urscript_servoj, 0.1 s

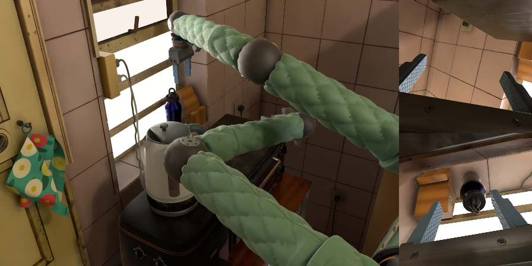R joints 118 -16 124 52 53 88 143, 1018 -338 274, 0 0 -100, -15 99 0, 72. L joints 95 -9 -99 97 21 -63 91, 670 -490 134, 72 -60 -34, 64 77 0, 110. Torso joints 851. Camera 109 688 800, 55 -67 -50, -79 -62 -3
servoj([2.0661, -0.2711, 2.1693, 0.9152, 0.9286, 1.5280, 2.5038]) # right
rq_move(88) # right
servoj([1.6618, -0.1549, -1.7227, 1.6883, 0.3633, -1.1032, 1.5950]) # left
rq_move(0) # left
set_torso([0.851])

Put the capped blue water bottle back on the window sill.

servoj([2.0675, -0.2711, 2.1669, 0.9195, 0.9267, 1.5309, 2.5003]) # right
servoj([1.6612, -0.1554, -1.7230, 1.6863, 0.3638, -1.1018, 1.5944]) # left
